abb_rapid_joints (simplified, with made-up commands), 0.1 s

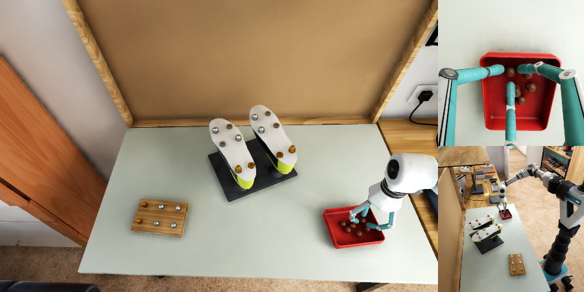R joints 90 103 -118 84 -87 61 14, 275 -665 27, 0 0 -100, -83 56 0, 25, tips 0 -19 199, 16 9 199, -17 9 199. Torso joints 380. Camera 39 -208 852, 61 -6 -79, -19 -98 -7
MoveAbsJ [89.9,102.5,-118.1,83.6,-86.5,60.6,14.1], v10, fine, tool0;
g_MoveTo 25.3;
Set_thumb [0.0,-19.3,198.9];
Set_index [16.0,9.0,199.2];
Set_middle [-17.1,9.2,199.4];
Set_torso [379.8];

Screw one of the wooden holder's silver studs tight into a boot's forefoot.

MoveAbsJ [89.9,102.7,-117.7,83.7,-86.7,61.0,14.2], v20, fine, tool0;
g_MoveTo 25.1;
Set_index [16.1,8.8,199.1];
Set_middle [-17.6,8.8,199.4];
